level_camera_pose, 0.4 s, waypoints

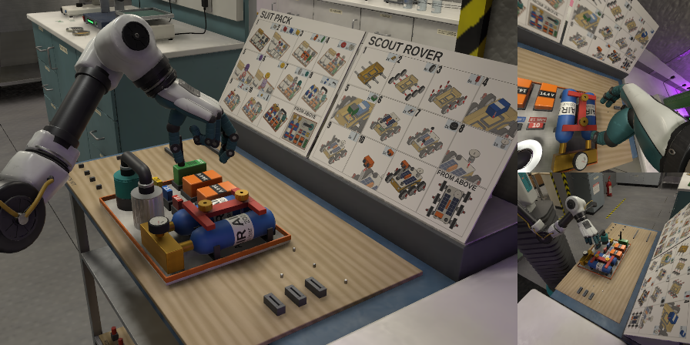R -99 363 870, 0 100 0, 99 0 11, 60, tips 15 10 124, 24 84 125, 6 84 126, -10 40 66, -21 39 59. Base. Camera 535, 0 42 91, 100 0 0
R475591467500600500599500511060t500500500i500500500m500500500r500500500l500500500 B500500500

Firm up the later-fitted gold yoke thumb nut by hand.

done
